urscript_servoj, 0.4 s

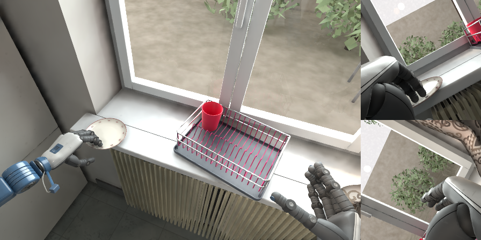R joints 11 14 9 117 64 -46 64, 753 -223 1169, 38 91 16, 92 -37 -9, 136, tips 21 -15 175, 30 148 177, 6 149 178, -18 150 173, -40 147 146. L joints -26 38 13 122 12 -26 38, 622 481 875, 61 -6 -79, -79 -16 -59, 49, tips 22 -31 176, 30 -102 178, 6 -101 178, -18 -102 173, -39 -105 155. Torso joints 414. Camera 350 -136 1668, 58 39 -71, 58 -81 3
servoj([0.1848, 0.2522, 0.1617, 2.0484, 1.1190, -0.7944, 1.1214]) # right
rq_move(0) # right
set_thumb([0.021, -0.015, 0.175]) # right
set_index([0.030, 0.148, 0.177]) # right
set_middle([0.006, 0.149, 0.178]) # right
set_ring([-0.018, 0.150, 0.173]) # right
set_little([-0.040, 0.147, 0.146]) # right
servoj([-0.4524, 0.6584, 0.2351, 2.1236, 0.2083, -0.4531, 0.6594]) # left
rq_move(164) # left
set_thumb([0.022, -0.031, 0.176]) # left
set_index([0.030, -0.102, 0.178]) # left
set_middle([0.006, -0.101, 0.178]) # left
set_ring([-0.018, -0.102, 0.173]) # left
set_little([-0.039, -0.105, 0.155]) # left
set_torso([0.414])

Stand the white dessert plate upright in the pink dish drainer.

servoj([0.1846, 0.2517, 0.1618, 2.0488, 1.1180, -0.7941, 1.1220]) # right
servoj([-0.4365, 0.5874, 0.2447, 1.9955, 0.1125, -0.1219, 0.5845]) # left
set_thumb([0.022, -0.030, 0.177]) # left
set_middle([0.006, -0.101, 0.177]) # left
set_ring([-0.018, -0.103, 0.173]) # left
